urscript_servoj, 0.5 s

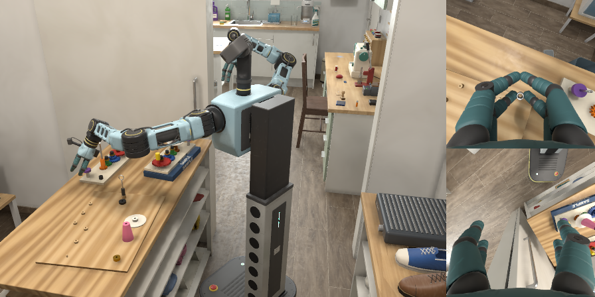R joints 137 67 -103 102 -65 116 129, 392 -329 397, 0 0 -100, 0 100 0, 112, tips 19 -66 131, 19 66 131, -19 66 131, -19 -66 131. L joints 76 80 -82 92 -123 72 -20, 518 563 148, 32 42 -85, 79 -61 0, 0, tips 19 6 131, 19 -7 131, -19 -13 132, -19 12 131. Torso joints 753. Base. Camera -975 1264 979, 61 -67 -43, -74 -67 -1
servoj([2.3991, 1.1713, -1.8016, 1.7816, -1.1291, 2.0212, 2.2457]) # right
rq_move(0) # right
set_thumb([0.019, -0.066, 0.131]) # right
set_index([0.019, 0.066, 0.131]) # right
set_middle([-0.019, 0.066, 0.131]) # right
set_ring([-0.019, -0.066, 0.131]) # right
servoj([1.3287, 1.3995, -1.4313, 1.5972, -2.1391, 1.2520, -0.3479]) # left
rq_move(255) # left
set_thumb([0.019, 0.006, 0.131]) # left
set_index([0.019, -0.007, 0.131]) # left
set_middle([-0.019, -0.013, 0.132]) # left
set_ring([-0.019, 0.012, 0.131]) # left
set_torso([0.753])
set_base([0.000, 0.000, 0.0000])

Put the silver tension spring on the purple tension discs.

servoj([2.4001, 1.1720, -1.8009, 1.7822, -1.1277, 2.0223, 2.2464]) # right
servoj([1.3873, 1.0632, -1.4424, 1.3506, -2.1458, 1.2251, -0.4893]) # left
set_thumb([0.019, 0.004, 0.130]) # left
set_index([0.019, -0.004, 0.129]) # left
set_middle([-0.019, -0.006, 0.129]) # left
set_ring([-0.019, 0.006, 0.129]) # left
set_base([0.000, 0.000, 0.0001])
